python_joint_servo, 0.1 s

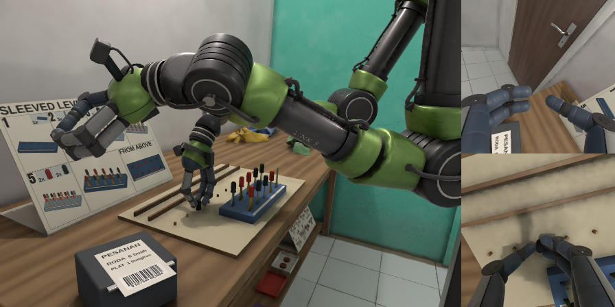R joints -33 20 75 31 -69 126, 517 124 37, 0 0 -100, -14 -99 0, 9, tips 0 -13 146, 12 12 147, -12 13 146. L joints 36 -12 128 45 -49 86, 509 475 262, 65 57 -51, 75 -58 32, 20, tips 0 19 130, 12 -18 131, -12 -18 130. Torso joints 647. Base. Camera 109 739 364, 44 -86 -27, -88 -47 4
right.servo_j([-0.572, 0.343, 1.316, 0.545, -1.213, 2.202])
right.gripper.move(0.009)
right.move_thumb(0.000, -0.013, 0.146)
right.move_index(0.012, 0.012, 0.147)
right.move_middle(-0.012, 0.013, 0.146)
left.servo_j([0.631, -0.206, 2.242, 0.777, -0.849, 1.495])
left.gripper.move(0.020)
left.move_thumb(0.000, 0.019, 0.130)
left.move_index(0.012, -0.018, 0.131)
left.move_middle(-0.012, -0.018, 0.130)
torso.move(0.647)
base.move(0.000, 0.000, 0.000)

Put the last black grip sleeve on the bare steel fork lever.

right.gripper.move(0.000)
right.move_thumb(0.000, -0.008, 0.146)
right.move_index(0.012, 0.006, 0.147)
right.move_middle(-0.012, 0.009, 0.146)
